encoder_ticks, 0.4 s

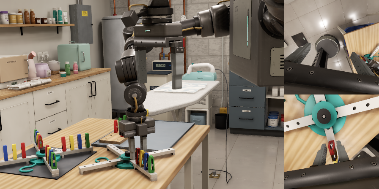R joints 82 9 -111 98 -69 -11 60, 450 -77 53, 0 0 -100, -88 -47 0, 28. L joints 137 48 -120 136 -73 25 -150, 384 312 355, 0 0 -100, 60 -80 0, 110. Torso joints 838. Base. Camera 400 1124 469, 2 -98 -17, -100 -2 -3
2976,2153,781,3158,1267,1921,2730,28,3603,2592,680,3594,1221,2336,347,110,838,0,0,2048

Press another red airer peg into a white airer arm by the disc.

3017,2172,807,3209,1235,1949,2755,28,3603,2592,680,3595,1221,2336,348,110,839,0,0,2048
